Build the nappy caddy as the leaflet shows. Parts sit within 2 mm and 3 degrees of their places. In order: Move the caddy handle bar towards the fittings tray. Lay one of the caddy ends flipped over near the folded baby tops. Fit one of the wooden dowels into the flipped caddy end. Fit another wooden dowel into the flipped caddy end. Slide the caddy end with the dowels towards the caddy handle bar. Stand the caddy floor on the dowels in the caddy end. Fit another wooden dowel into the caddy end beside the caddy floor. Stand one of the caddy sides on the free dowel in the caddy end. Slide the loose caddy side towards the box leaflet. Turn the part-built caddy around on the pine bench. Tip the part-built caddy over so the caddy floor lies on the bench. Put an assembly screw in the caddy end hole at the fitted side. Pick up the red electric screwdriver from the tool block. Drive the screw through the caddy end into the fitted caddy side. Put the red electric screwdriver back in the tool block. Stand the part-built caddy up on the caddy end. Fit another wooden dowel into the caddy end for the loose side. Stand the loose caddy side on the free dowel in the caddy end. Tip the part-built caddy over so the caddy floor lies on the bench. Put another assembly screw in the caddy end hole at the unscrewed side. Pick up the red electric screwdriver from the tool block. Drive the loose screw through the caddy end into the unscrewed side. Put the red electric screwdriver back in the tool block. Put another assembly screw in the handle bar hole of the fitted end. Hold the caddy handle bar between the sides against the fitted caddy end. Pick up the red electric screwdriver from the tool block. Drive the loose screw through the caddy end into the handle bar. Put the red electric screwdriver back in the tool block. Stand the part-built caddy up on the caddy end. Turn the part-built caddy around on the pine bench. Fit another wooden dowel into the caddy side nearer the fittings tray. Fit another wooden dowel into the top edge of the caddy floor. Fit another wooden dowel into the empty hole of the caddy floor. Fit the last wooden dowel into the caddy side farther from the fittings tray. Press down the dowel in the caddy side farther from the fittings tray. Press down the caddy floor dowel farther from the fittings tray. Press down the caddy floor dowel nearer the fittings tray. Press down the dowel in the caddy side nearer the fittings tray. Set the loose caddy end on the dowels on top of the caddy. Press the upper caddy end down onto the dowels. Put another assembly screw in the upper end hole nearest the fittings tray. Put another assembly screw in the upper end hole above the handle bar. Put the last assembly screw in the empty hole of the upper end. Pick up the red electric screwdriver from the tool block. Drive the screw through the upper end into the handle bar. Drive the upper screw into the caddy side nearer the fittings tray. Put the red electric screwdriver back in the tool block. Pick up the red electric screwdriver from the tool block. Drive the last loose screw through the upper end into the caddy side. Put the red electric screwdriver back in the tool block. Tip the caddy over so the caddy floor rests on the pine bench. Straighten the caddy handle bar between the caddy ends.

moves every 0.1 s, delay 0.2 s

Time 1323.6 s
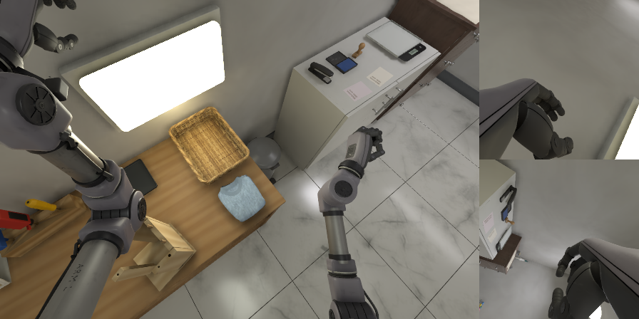C566 R602638323596506528474474593008t515530608i522562610m505543574r489540566l473538559e562653207 L424558338497567574490573433036t515479624i523427625m505428625r487427622l467427609e428621270 E500566

B516511459
B514509464
B512507469
B511506474
B508505480
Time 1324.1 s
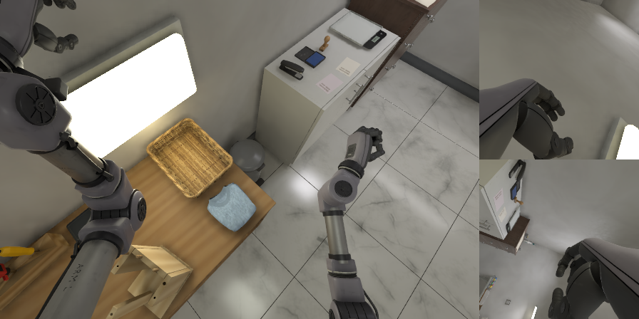C566 R602638322596506528474474593008t515530608i522562610m505543574r489540566l473538559e562653207 L424558338497567574490573433036t515479624i523427625m505428625r487427622l467427609e428621270 E500566

B506504486
B503502492
hold
hold
hold
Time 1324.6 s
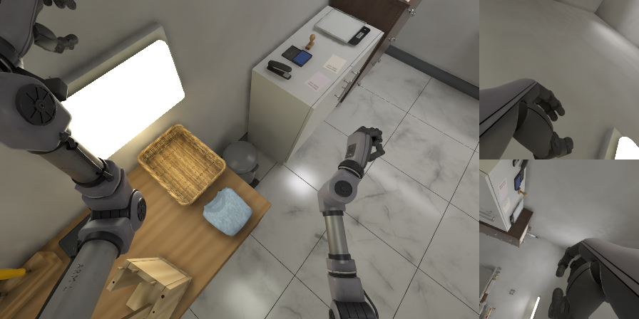C566 R602638323596506528474474593008t515530608i522562610m505543574r489540566l473538559e562653207 L424558338497567574490573433036t515479624i523427625m505428625r487427622l467427609e428621270 E500566

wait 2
Lt500502501i500498501m500502499r500501500
Lt500510502i501488502m500513492r501508497l501502500
Lt500522501i502477501m500523476r502526482l504518494
Lt500528499i503473499m500526460r502533461l506531478
Lt500524497i502479497m500516460r501523453l506532457
